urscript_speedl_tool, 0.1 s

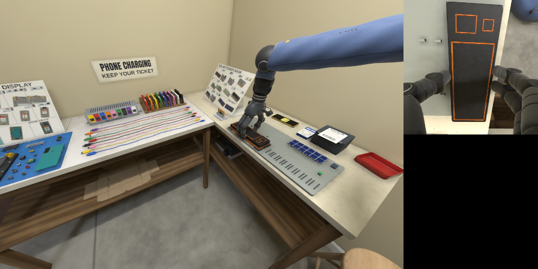R 255 430 603, -3 100 1, -88 -3 -48, 71, tips 0 -46 175, 15 47 177, -15 48 178. Camera 475, 0 60 80, 100 0 0

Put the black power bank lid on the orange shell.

speedl(in_tool([0.005, -0.001, 0.004, 0.00, 0.00, 0.00]), a=5)
rq_move(160)
set_thumb([0.000, -0.055, 0.015])
set_index([0.000, 0.050, 0.010])
set_middle([0.000, 0.036, 0.006])
